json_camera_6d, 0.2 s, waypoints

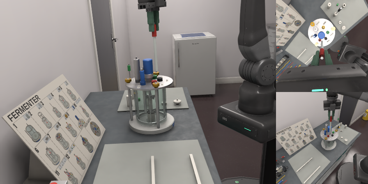R 61 -244 974, 8 94 33, 68 -29 68, 16. Base. Camera 512, -8 -94 -32
{"arm": {"position": [0.061, -0.244, 0.974], "rotation": [-0.732, -0.162, 0.661, 0.676, -0.294, 0.676], "gripper": 0.016}, "base": [0.000, 0.000, 0.000]}

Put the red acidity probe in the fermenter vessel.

{"arm": {"position": [0.051, -0.226, 0.969], "rotation": [-0.733, -0.161, 0.661, 0.676, -0.290, 0.678], "gripper": 0.011}, "base": [0.000, 0.000, 0.000]}
